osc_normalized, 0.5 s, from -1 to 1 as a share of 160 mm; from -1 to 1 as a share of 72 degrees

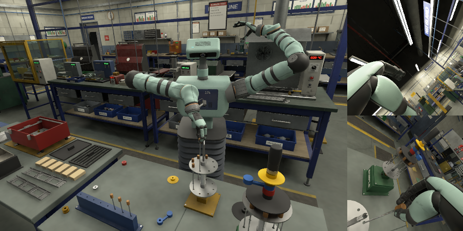R 487 19 397, 6 -1 -100, 87 49 5, 7, tips 12 30 104, 20 48 105, 5 50 105. L -152 209 791, -39 -78 -50, 25 43 -87, 81, tips 13 10 103, 18 -89 104, 3 -90 105. Base. Camera 1212 62 812, -90 -19 -39, -19 98 -4

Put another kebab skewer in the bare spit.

[-0.001, -0.003, -0.038, 0.000, 0.000, 0.000, 1.00, 0.000, 0.000, 0.000, 0.000, 0.000, 0.000, 0.000, 0.000, 0.000, 0.000, 0.000, 0.000, 0.000, 0.000, 0.000, -1.00, 0.000, 0.000, 0.000, 0.000, 0.000, 0.000, 0.000, 0.000, 0.000, 0.000, 0.000, 0.000]
